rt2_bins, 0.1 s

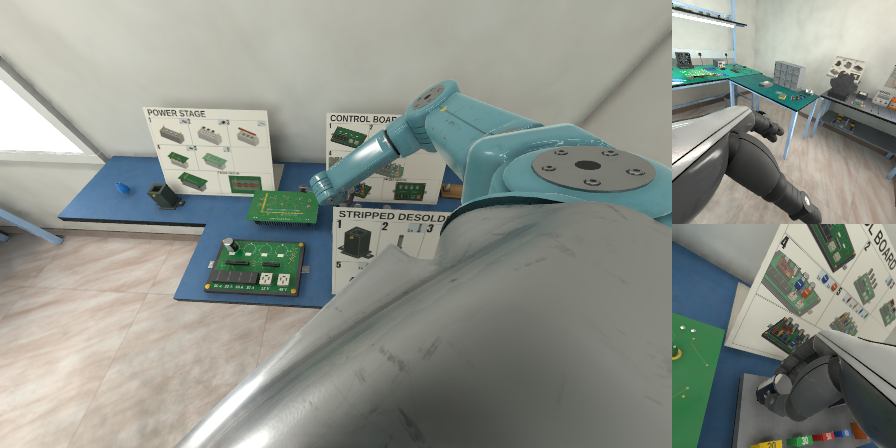R 424 -398 837, 0 0 -100, 21 -98 0, 22, tips 15 28 124, 21 65 125, 4 64 125. L 421 297 1185, 76 11 -64, 15 -99 0, 96, tips 15 12 123, 21 -106 124, 4 -106 125. Base. Head -44 56. Camera 90 -49 1448, 40 -38 -83, -69 -72 0

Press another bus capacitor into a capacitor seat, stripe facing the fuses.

0 128 128 135 128 128 128 237 128 126 129 129 129 129 128 128 128 128 128 128 128 128 128 0 128 128 128 128 128 128 128 128 128 128 128 128 128 128
